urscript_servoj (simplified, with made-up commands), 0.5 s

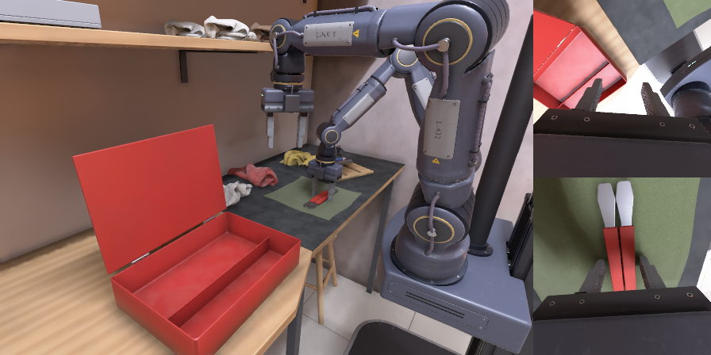R joints -25 40 -5 107 -23 43 133, 422 -74 14, 0 0 -100, -100 8 0, 52. L joints 0 5 11 89 -21 89 -33, 399 250 283, 1 0 -100, -71 -71 -1, 60. Torso joints 441. Base. Camera 57 845 471, 51 -77 -38, -83 -56 2
right: servoj([-0.4349, 0.6905, -0.0953, 1.8738, -0.4011, 0.7481, 2.3283])
right: rq_move(134)
left: servoj([-0.0086, 0.0916, 0.1947, 1.5583, -0.3643, 1.5607, -0.5681])
left: rq_move(117)
set_torso([0.441])
set_base([0.000, 0.000, 0.0000])

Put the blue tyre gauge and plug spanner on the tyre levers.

right: servoj([-0.4422, 0.5892, -0.0866, 1.8478, -0.3699, 0.8712, 2.2908])
right: rq_move(127)
